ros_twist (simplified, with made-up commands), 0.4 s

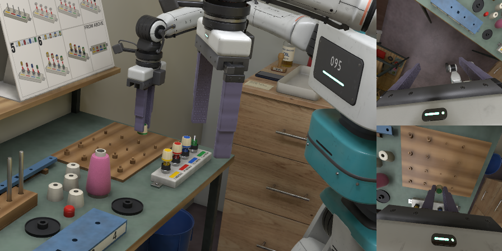R 475 -364 92, 0 0 -100, -61 -80 -1, 24. L 497 290 343, 0 0 -100, 0 -100 0, 128. Camera 775 1157 696, -25 -90 -36, -97 23 11

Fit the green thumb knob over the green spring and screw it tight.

right_twist: {linear: {x: -0.206, y: 0.018, z: 0.047}, angular: {x: -0.01, y: 0.00, z: 1.48}}
right_gripper: {position: 0.000}
left_twist: {linear: {x: 0.000, y: 0.000, z: 0.000}, angular: {x: 0.00, y: 0.00, z: 0.00}}
left_gripper: {position: 0.128}
